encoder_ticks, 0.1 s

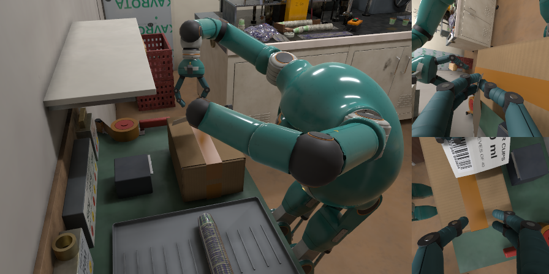R joints 108 88 -57 119 116 -84 72, 429 -191 205, 8 31 -95, 98 -20 2, 42, tips 0 -30 145, 12 29 147, -12 29 147. L joints 125 66 -90 109 -21 43 128, 418 -48 228, -23 -82 -52, -8 55 -83, 0, tips 0 3 144, 12 -7 146, -12 -11 146. Torso joints 410. Base. Camera 617 787 727, -20 -81 -56, -97 24 0
3273,3045,1398,3401,3374,1092,2870,42,0,-30,145,12,29,147,-12,29,147,3475,2797,1022,3284,1808,2532,3500,0,0,3,144,12,-7,146,-12,-11,146,410,0,0,2048

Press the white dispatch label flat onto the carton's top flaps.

3287,3004,1387,3408,3376,1127,2809,42,0,-29,145,12,29,146,-12,29,147,3477,2806,1004,3366,1782,2467,3513,0,0,-11,136,12,6,140,-12,1,141,408,0,0,2048
